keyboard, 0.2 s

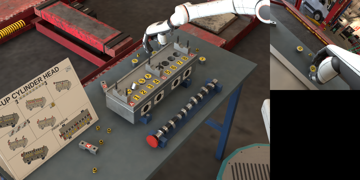R 102 1141 1508, -1 100 1, -86 -1 52, 35, tips 21 38 177, 33 96 178, 9 94 178, -14 57 94, -30 55 85. Base. Camera 1178, 0 68 73, 100 0 0

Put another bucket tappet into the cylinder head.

> f2 x9 thumb 0 3 0 index 0 -3 0 middle 0 -4 0
